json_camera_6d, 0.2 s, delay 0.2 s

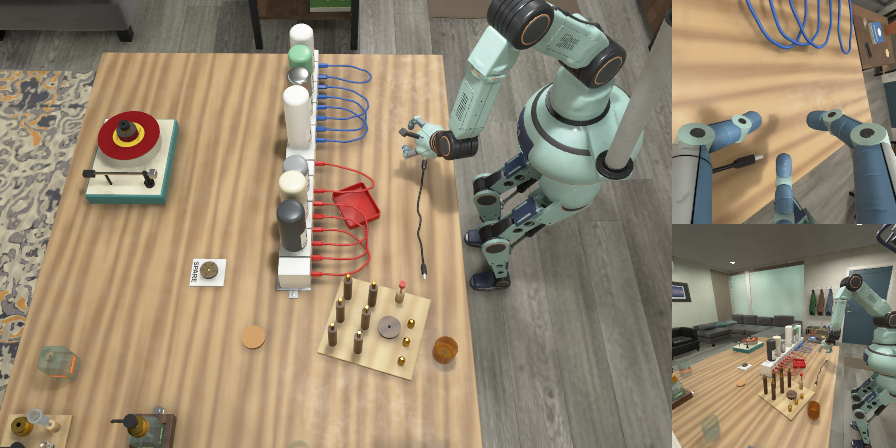R 222 -240 1720, -31 -18 93, 68 -72 9, 52, tips 0 -34 147, 30 17 147, -30 17 147. Base. Camera 1469, 0 -50 -87
{"arm": {"position": [0.222, -0.240, 1.720], "rotation": [-0.660, -0.668, -0.344, 0.685, -0.723, 0.091], "gripper": 0.052, "thumb": [0.000, -0.034, 0.147], "index": [0.030, 0.017, 0.147], "middle": [-0.030, 0.017, 0.147]}, "base": [0.000, 0.000, 0.000]}

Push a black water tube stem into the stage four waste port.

{"arm": {"position": [0.256, -0.167, 1.696], "rotation": [-0.565, -0.793, -0.227, 0.818, -0.574, -0.034], "gripper": 0.052, "thumb": [0.000, -0.035, 0.147], "index": [0.030, 0.017, 0.147], "middle": [-0.030, 0.017, 0.147]}, "base": [0.000, 0.000, 0.000]}
